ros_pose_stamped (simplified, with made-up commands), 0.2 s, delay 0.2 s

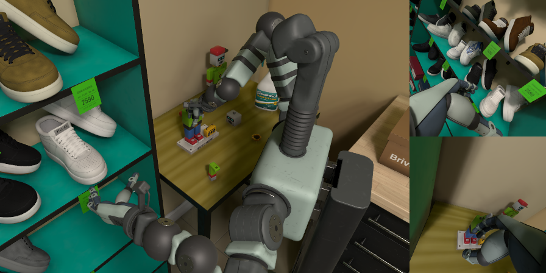R 429 -182 245, 24 16 -96, 57 -82 0, 35, tips 13 16 105, 20 63 106, 5 63 105, -8 34 55. L 376 305 436, 55 -82 -12, -77 -56 30, 81, tips 13 10 103, 18 -89 104, 3 -89 105, -11 -90 102. Base. Camera 8 647 986, 31 -68 -66, -91 -42 1
right_pose: {position: {x: 0.4290, y: -0.1820, z: 0.2454}, orientation: {x: -0.945, y: -0.294, z: -0.138, w: 0.042}}
right_gripper: {position: 0.0346}
right_thumb: {thumb_x: 0.0126, thumb_y: 0.0158, thumb_z: 0.1047}
right_index: {index_x: 0.0196, index_y: 0.0630, index_z: 0.1057}
right_middle: {middle_x: 0.0049, middle_y: 0.0632, middle_z: 0.1051}
right_ring: {ring_x: -0.0082, ring_y: 0.0338, ring_z: 0.0554}
left_pose: {position: {x: 0.3756, y: 0.3046, z: 0.4361}, orientation: {x: 0.705, y: -0.247, z: 0.532, w: 0.398}}
left_gripper: {position: 0.0806}
left_thumb: {thumb_x: 0.0126, thumb_y: 0.0103, thumb_z: 0.1033}
left_index: {index_x: 0.0177, index_y: -0.0890, index_z: 0.1043}
left_middle: {middle_x: 0.0034, middle_y: -0.0895, middle_z: 0.1053}
left_ring: {ring_x: -0.0106, ring_y: -0.0901, ring_z: 0.1021}
base: {forward: 0.0000, left: 0.0000, turn_left: 0.000}

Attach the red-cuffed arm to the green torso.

right_pose: {position: {x: 0.4196, y: -0.1701, z: 0.2354}, orientation: {x: -0.979, y: -0.147, z: -0.142, w: 0.020}}
right_gripper: {position: 0.0349}
right_thumb: {thumb_x: 0.0128, thumb_y: 0.0161, thumb_z: 0.1047}
right_middle: {middle_x: 0.0050, middle_y: 0.0630, middle_z: 0.1059}
right_ring: {ring_x: -0.0082, ring_y: 0.0338, ring_z: 0.0555}
left_pose: {position: {x: 0.3753, y: 0.3046, z: 0.4361}, orientation: {x: 0.705, y: -0.247, z: 0.533, w: 0.398}}
base: {forward: 0.0001, left: -0.0001, turn_left: 0.000}
